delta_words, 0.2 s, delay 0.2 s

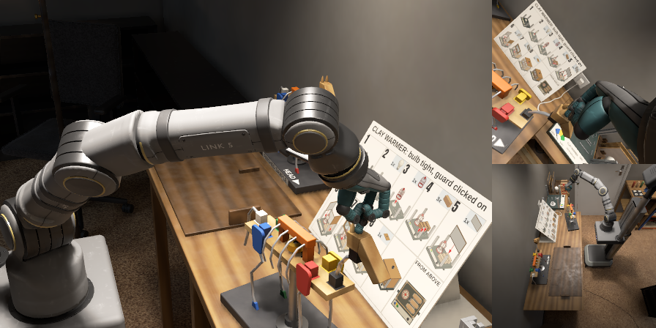R 164 443 698, 0 100 0, 88 0 48, 0, tips 17 37 67, 15 36 103, 5 37 63. Base. Camera 761, 0 44 90, 100 0 0

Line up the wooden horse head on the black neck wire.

R right 3 down 20 away 1 tipaway 0t500500500i498509503m500500500 B500500500
